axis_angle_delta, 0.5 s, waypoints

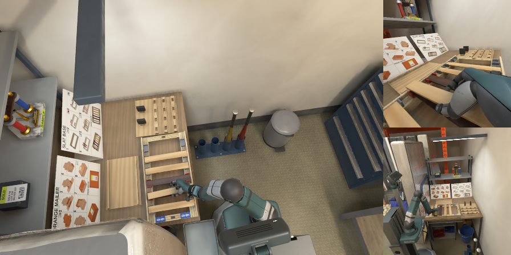R 294 468 81, -19 74 -65, 97 24 -1, 20, tips 15 23 124, 16 71 125, 7 44 63. Base. Camera -5 343 1640, 40 -3 -91, -15 -99 -3

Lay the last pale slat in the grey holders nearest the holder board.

position: 0.0 0.0 0.0; rotation: -0.41 -0.20 0.89 0.6; gripper: 0.5; thumb: 0.2 1.8 -0.4; index: 0.2 -1.8 -0.4; middle: 0.0 0.0 -0.1
base: 14.9 0.0 -0.2
